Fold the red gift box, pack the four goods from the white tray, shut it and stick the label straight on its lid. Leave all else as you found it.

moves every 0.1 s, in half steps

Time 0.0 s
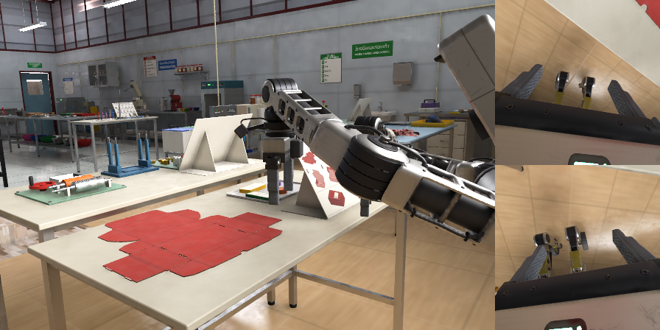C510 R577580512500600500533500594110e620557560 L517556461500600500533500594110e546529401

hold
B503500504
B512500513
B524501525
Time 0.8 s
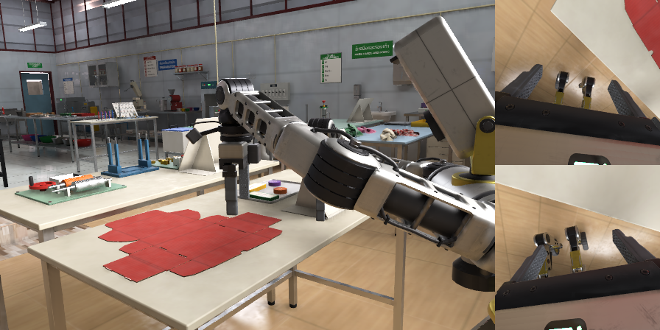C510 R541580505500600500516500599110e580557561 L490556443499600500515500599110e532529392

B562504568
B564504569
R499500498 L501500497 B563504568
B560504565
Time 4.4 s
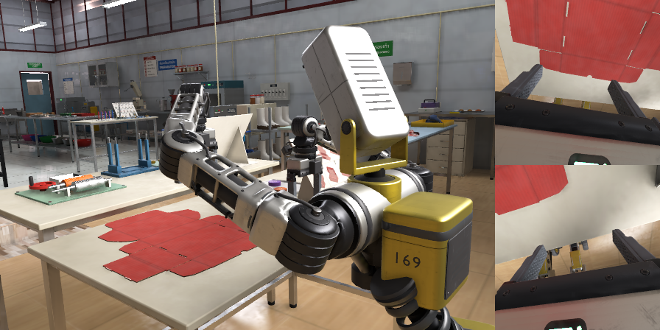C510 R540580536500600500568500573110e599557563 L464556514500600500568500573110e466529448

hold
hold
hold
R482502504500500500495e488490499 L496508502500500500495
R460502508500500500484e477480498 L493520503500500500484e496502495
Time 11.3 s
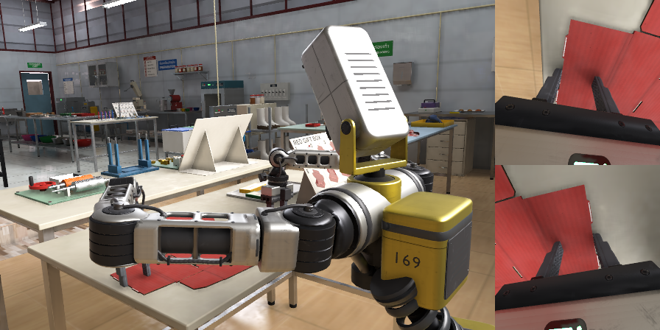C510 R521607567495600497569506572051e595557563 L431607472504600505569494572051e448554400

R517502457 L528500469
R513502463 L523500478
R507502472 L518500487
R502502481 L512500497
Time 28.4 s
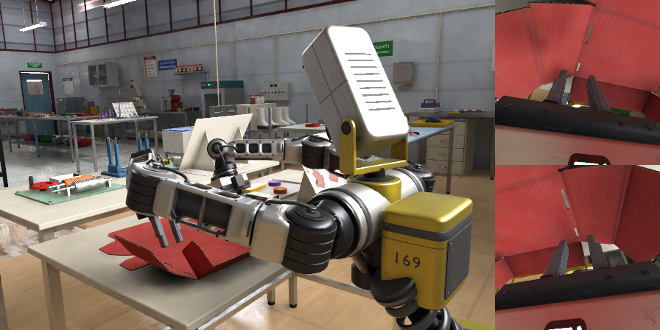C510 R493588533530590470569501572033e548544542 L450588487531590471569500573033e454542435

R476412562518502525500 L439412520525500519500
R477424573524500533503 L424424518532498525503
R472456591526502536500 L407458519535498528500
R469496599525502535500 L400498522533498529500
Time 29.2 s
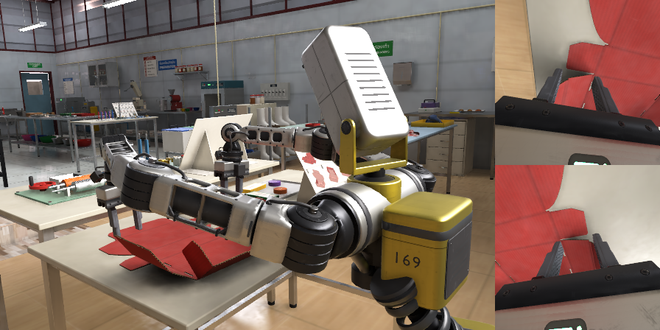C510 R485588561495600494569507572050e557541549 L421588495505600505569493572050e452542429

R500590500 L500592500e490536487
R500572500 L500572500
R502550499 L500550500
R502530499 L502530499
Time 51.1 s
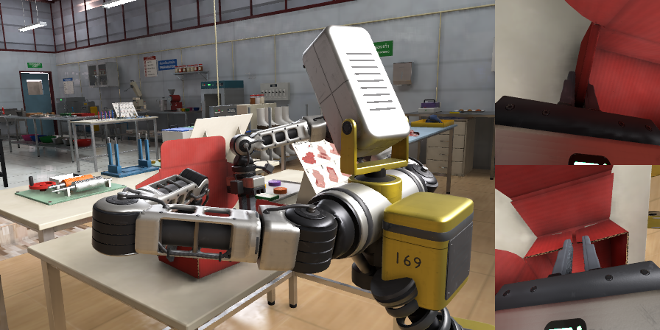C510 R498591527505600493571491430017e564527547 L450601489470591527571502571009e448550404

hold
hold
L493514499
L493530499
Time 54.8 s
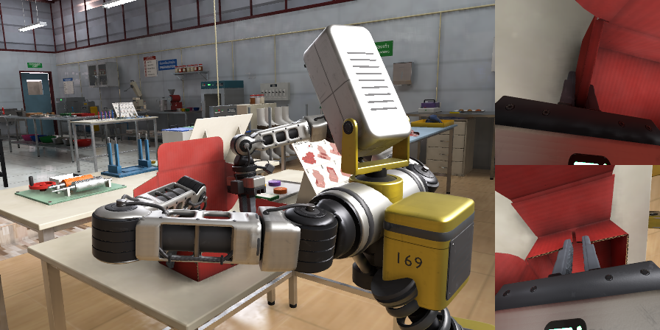C510 R498591527505600493570492429017e564527547 L450605488472592529571500571009e448552403

hold
hold
hold
L495524498498500501514
R503530501500498496505 L496508500
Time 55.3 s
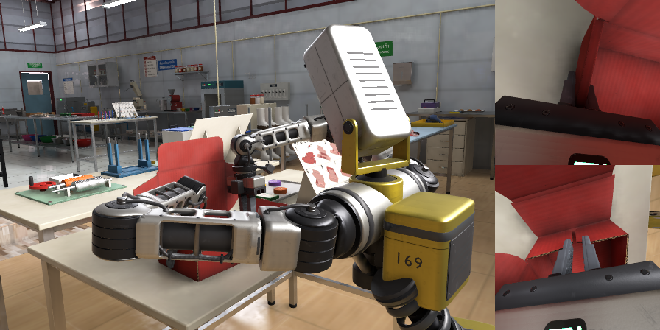C510 R498591527505600493570492429017e565527547 L450605488472592529571500571011e448552403

R504524500497498493500 L496496500
R505520497496498491500 L495488503503498501487
R505522497497498493500 L497490504
R504522498
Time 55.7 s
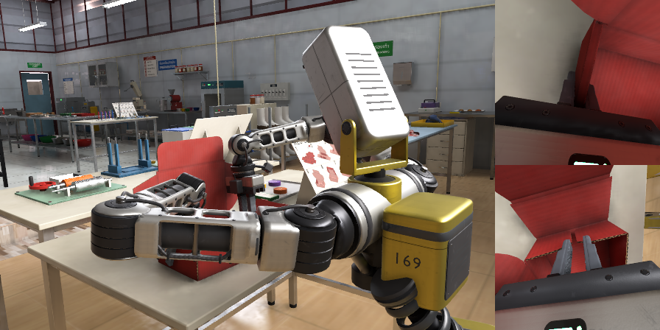C510 R498591527508599491570488430020e564527547 L450603488472592528570500571010e448551403

L498498501501500502500
L498500501501500502497
hold
hold
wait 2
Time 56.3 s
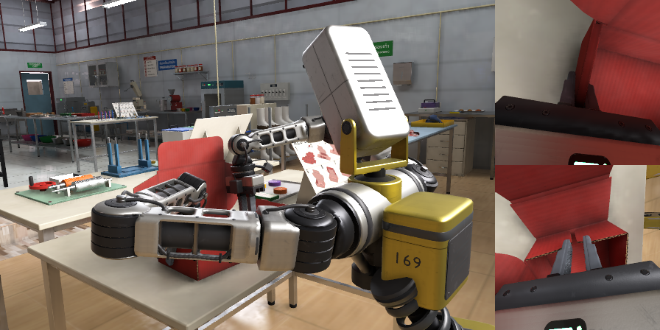C510 R498591527508599491570487430020e564527547 L450603488471592528570501571009e448551403

hold
L498508501
L496516502
L498524501
L498532501
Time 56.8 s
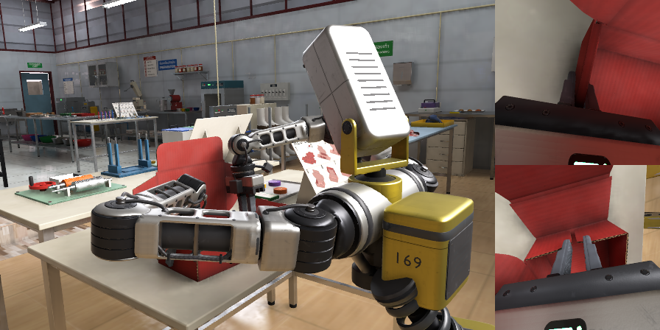C510 R498591527508599491570488430020e564527547 L450604488471591529570500571009e448552403

L498542501
L498548501
hold
hold
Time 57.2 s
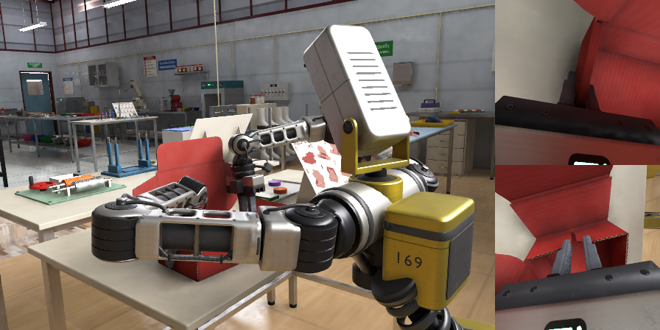C510 R498591527508599491570488430020e563527547 L450605489470591529571500571010e448552403

hold
R503512501 L498526501497500499497
R503496501 L498512501496498497500
R502468499 L498508501499498498500
R501440497
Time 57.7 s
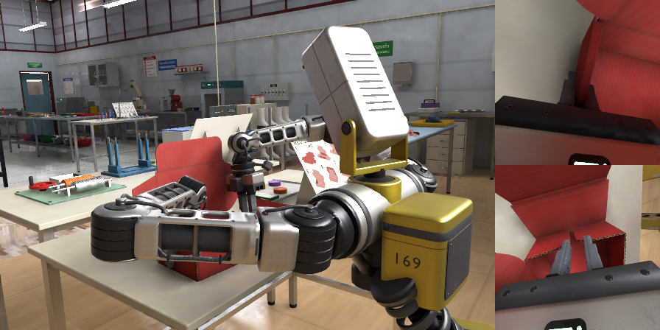C510 R499588527509599491570487430022e564526546 L450605489471591529570500571009e448552403

R499436498500500500500e504470485
R499450498
R495472494 L493508494
R486492489 L485508487
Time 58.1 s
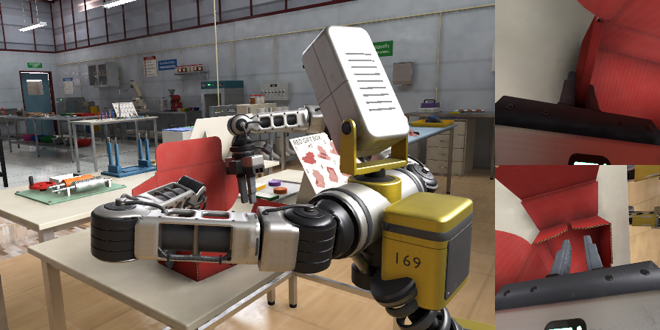C510 R498576526509599491570487430022e564521543 L449605488471591529570500571009e448552402

R476502478 L475508474
R470502470 L469508466
R474502472 L473508471
R483502482 L482508480
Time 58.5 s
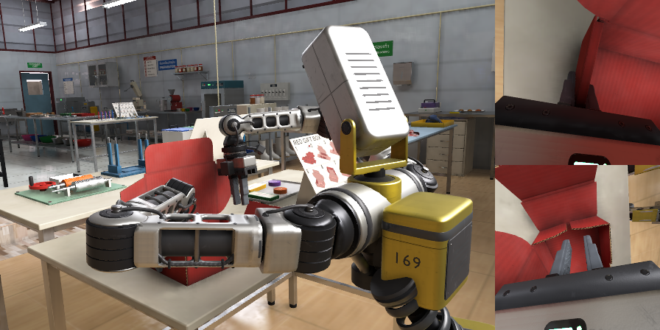C510 R493576521509599491570487430022e558522540 L443605483471591529570500571009e448553396

R491502491
L497508495
hold
hold
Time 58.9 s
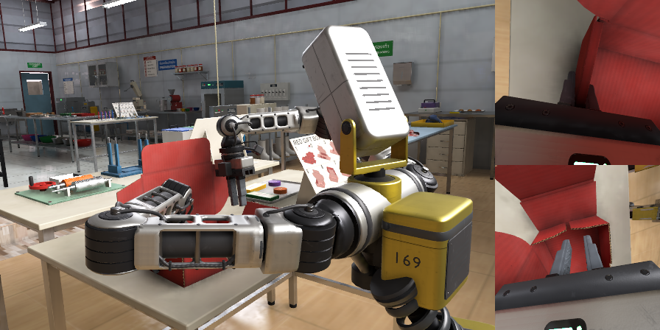C510 R492577520509599491570487430022e557522539 L442605482471591529570500572009e449553394

R517494508503484512500
R536490516506466526500
R541490525507456539500
R537496531509448542500e607504554
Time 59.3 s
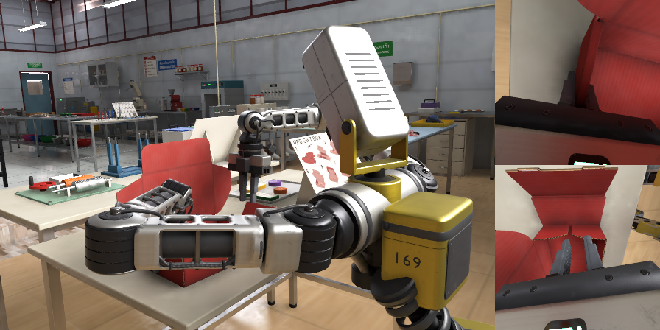C510 R499575523489599495587507451022e571520546 L442605482471591529570500572009e449553394

R537500536510444544500
R536502538510444544500
R537508542510446544500
R537516547510446544500
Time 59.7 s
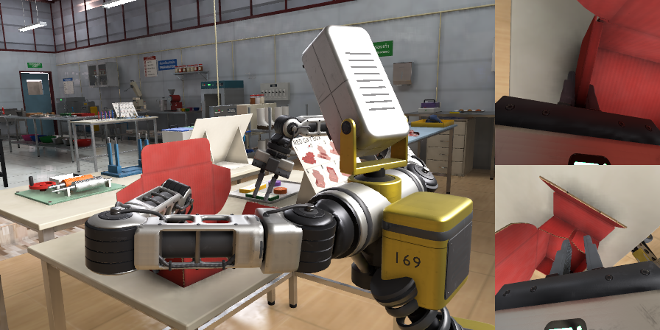C510 R507576532458591492591541492022e596529557 L442605482471591529570500572009e449553394

R538524553510444544500
R538532557509444542500
R536538558509446542500
R533542557509450542500
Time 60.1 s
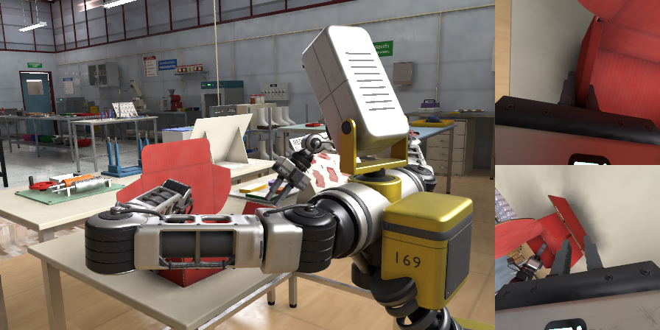C510 R516583544437574476568567530022e620548559 L442605482471591529570500571009e449553394

R517554545508456536500e545566492
R492566526509462529500
R467568500507476519500
R450558479
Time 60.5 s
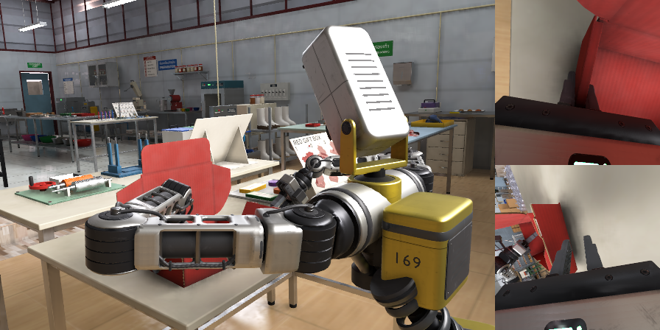C510 R512596548431563464545576546022e623559559 L442605482471591529570500572009e449554394

R456544476
R471526485
R486514493
R495504498500500500500
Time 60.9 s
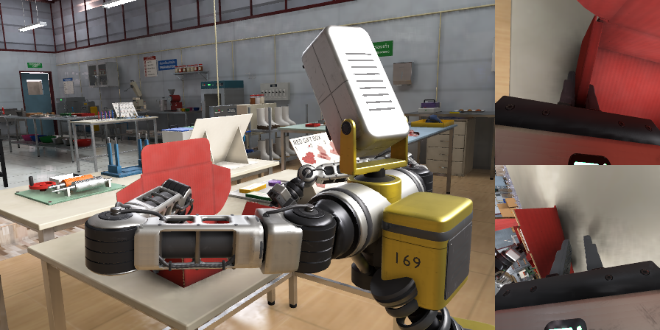C510 R507602545431563464545576546022e617561561 L442605482471591529570500572009e449554394

hold
hold
R494494496500500500513
R487484491
R478464482499500503500
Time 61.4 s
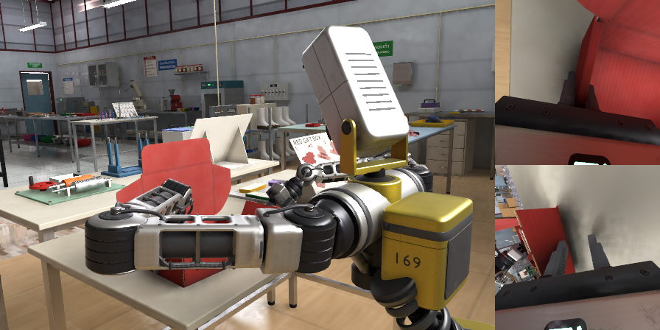C510 R506600544431563464545576546035e616560561 L442605482471591529570500572009e449554394

R471450472498502505500
R464448462498504505500
R457452456498504505500
R453464451498502505500e453470504
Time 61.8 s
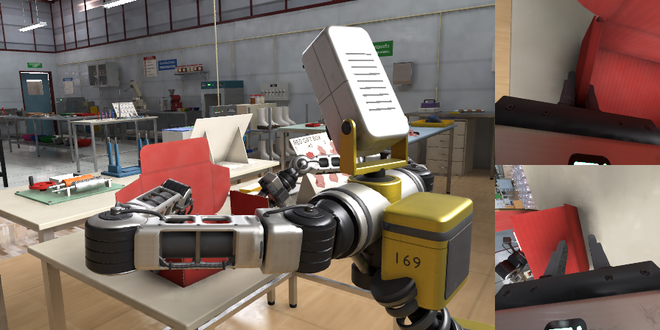C510 R498589537428560465543578544035e610556562 L442605482471591529570500572009e449554394

R450476446498502505500e451470503
R450488444498504505500e445480501
R451496448502504504507
R466504465511504495500
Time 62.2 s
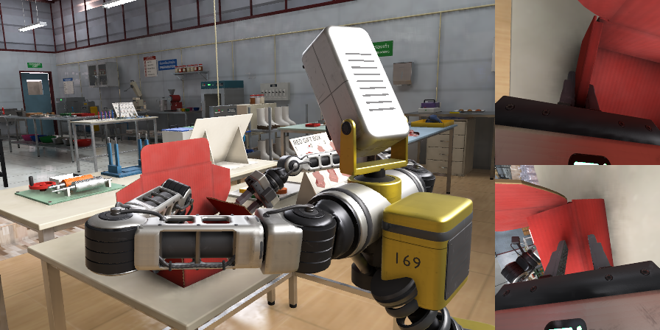C510 R487586525425557467542580543042e598551563 L442605482471591529570500572009e449554394

R483508483522506485507
R490510493528506480500
R489510496534506478509
R487512495539506475500
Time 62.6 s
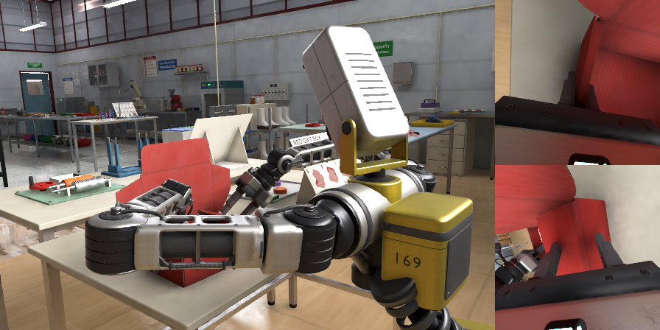C510 R484587523432572483554564555057e587541560 L442605482471591528570500572009e449554394

R484514494542506472507
R484522494540504468500e416444453
R487528495538502464500
R491526495535500466500
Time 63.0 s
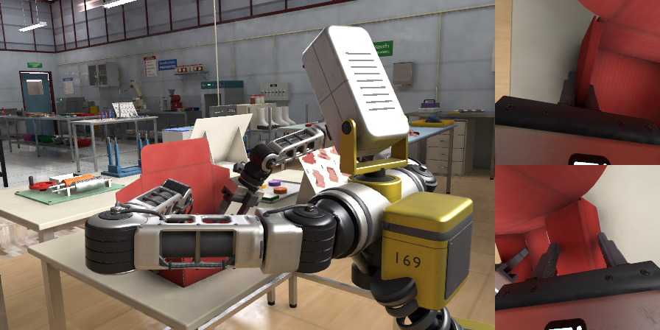C510 R481591521451587509567530568064e569530551 L442605482471591528570500572009e449553394

R496524497532500470500
R500522500528500474500
R501522502521500479488
R504528505512500488500
